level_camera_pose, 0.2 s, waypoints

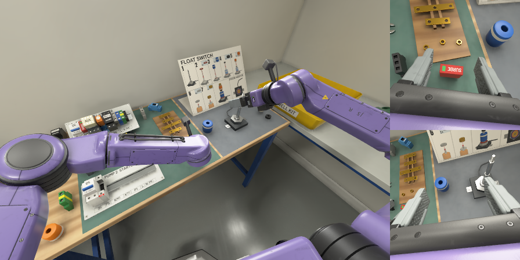R 183 349 493, -37 64 67, 88 1 47, 94. L -25 501 426, -14 65 75, 98 1 18, 71. Base. Camera 587, 0 72 69, 100 0 0
R546587373463564567588501547094 L494625357486565575598501518071 B500500500

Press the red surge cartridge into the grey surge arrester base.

R546587374465565568589500546094 L493625357486564575598500518071
